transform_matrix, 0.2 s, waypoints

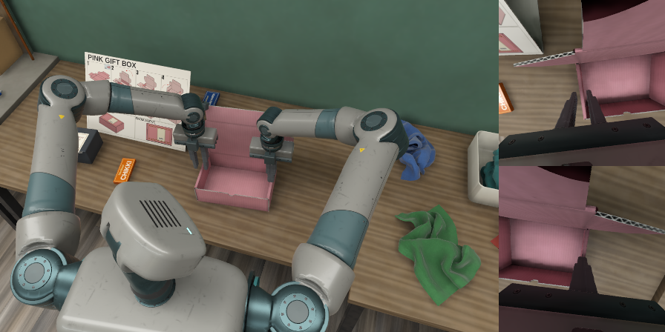R 627 -125 868, 0 0 -100, -4 -100 0, 0. L 637 112 882, 0 0 -100, -2 -100 0, 24. Base. Camera -183 -219 1972, 60 12 -79, 16 -99 -3
right matrix: 0.999 -0.036 -0.001 0.627 -0.036 -0.999 0.002 -0.125 -0.001 -0.002 -1.000 0.868; gripper: 0.000
left matrix: 1.000 -0.021 -0.001 0.637 -0.021 -1.000 0.003 0.112 -0.001 -0.003 -1.000 0.882; gripper: 0.024
base: 0.000 0.000 0.000

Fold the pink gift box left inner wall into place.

right matrix: 0.999 -0.037 -0.003 0.627 -0.037 -0.999 -0.002 -0.127 -0.003 0.002 -1.000 0.861
left matrix: 1.000 -0.021 -0.002 0.638 -0.021 -1.000 0.003 0.112 -0.002 -0.002 -1.000 0.882; gripper: 0.000
